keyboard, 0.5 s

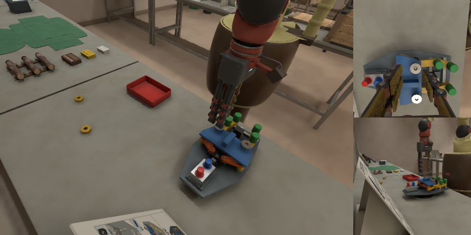R 154 342 372, 0 100 0, 68 0 73, 41. Base. Camera 504, 6 70 71, 100 -8 0

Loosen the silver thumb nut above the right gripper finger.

> d7 f24 w5
